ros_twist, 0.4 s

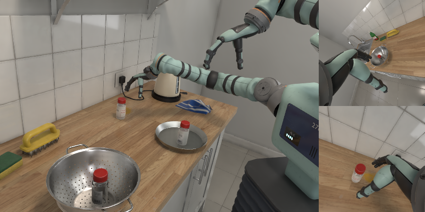R 541 -538 141, 30 17 -94, 47 -88 -1, 81, tips 12 -10 103, 18 89 104, 3 90 106. L 403 -50 428, 0 0 -100, -100 0 0, 81, tips 13 10 103, 18 -89 104, 3 -89 105. Camera 750 523 583, -28 -86 -42, -96 25 13

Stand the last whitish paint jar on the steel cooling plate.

right_twist: {linear: {x: 0.050, y: -0.051, z: -0.023}, angular: {x: 0.00, y: 0.01, z: -0.18}}
right_gripper: {position: 0.081}
right_thumb: {thumb_x: 0.000, thumb_y: 0.000, thumb_z: 0.000}
right_index: {index_x: 0.000, index_y: 0.000, index_z: 0.000}
right_middle: {middle_x: 0.000, middle_y: 0.000, middle_z: 0.000}
left_twist: {linear: {x: 0.000, y: 0.000, z: 0.000}, angular: {x: 0.00, y: 0.00, z: 0.00}}
left_gripper: {position: 0.081}
left_thumb: {thumb_x: 0.000, thumb_y: 0.000, thumb_z: 0.000}
left_index: {index_x: 0.000, index_y: 0.000, index_z: 0.000}
left_middle: {middle_x: 0.000, middle_y: 0.000, middle_z: 0.000}
